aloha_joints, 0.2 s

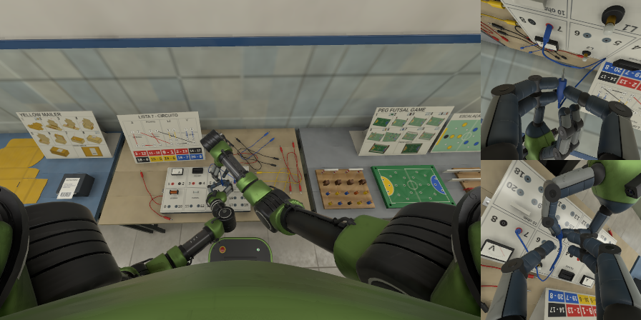R joints -38 24 68 -18 -101 -98, 444 95 175, -40 17 -90, -56 73 39, 20, tips 0 -19 146, 12 18 147, -12 18 147. L joints -48 -20 94 -64 -77 2, 429 87 145, 87 -16 -46, 8 98 -20, 6, tips 0 12 128, 12 -11 130, -12 -11 130. Torso joints 816. Base. Head 0 62. Camera 96 1 1004, 47 0 -88, 0 -100 0
[-0.846, -0.354, 1.637, -1.114, -1.337, 0.043, 0.05, 0.000, 0.012, 0.128, 0.012, -0.011, 0.130, -0.012, -0.011, 0.130, -0.670, 0.412, 1.189, -0.306, -1.765, -1.711, 0.15, 0.000, -0.019, 0.146, 0.012, 0.018, 0.147, -0.012, 0.018, 0.147, 0.816, 0.000, 0.000, 0.000, 0.000, 1.082]

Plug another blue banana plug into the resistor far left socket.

[-0.846, -0.354, 1.637, -1.114, -1.337, 0.043, 0.00, 0.000, 0.008, 0.125, 0.012, -0.007, 0.128, -0.012, -0.007, 0.128, -0.676, 0.398, 1.171, -0.305, -1.741, -1.696, 0.09, 0.000, -0.014, 0.146, 0.012, 0.013, 0.147, -0.012, 0.013, 0.147, 0.816, 0.000, 0.000, 0.000, -0.001, 1.082]
